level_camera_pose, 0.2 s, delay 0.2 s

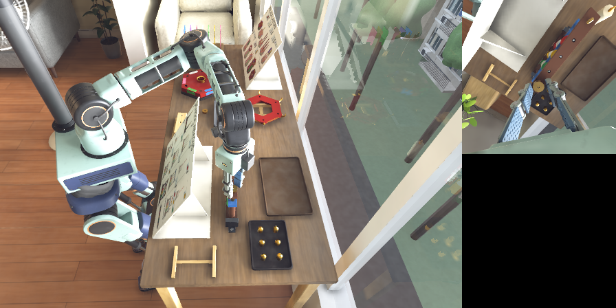R 22 716 496, 0 100 0, 60 0 80, 35. Base. Camera 921, 2 75 66, 100 -2 0
R505679374500600500560500580035 B500500500

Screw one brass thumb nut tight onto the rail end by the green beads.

R505679374500600500480500598035
